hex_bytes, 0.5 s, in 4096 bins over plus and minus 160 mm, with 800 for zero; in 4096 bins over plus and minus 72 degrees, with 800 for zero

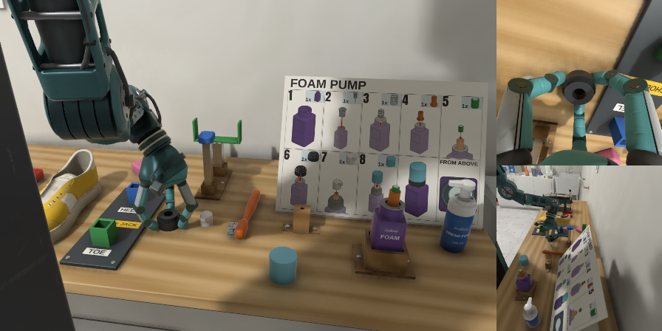R -167 466 713, 0 100 0, -90 0 43, 47, tips 0 -32 152, 27 16 152, -28 16 152. Base. Camera 482, 0 44 90, 100 1 0

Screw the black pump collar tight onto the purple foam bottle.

800800800800800800D118008957BF7417917A68B97877A5800800800
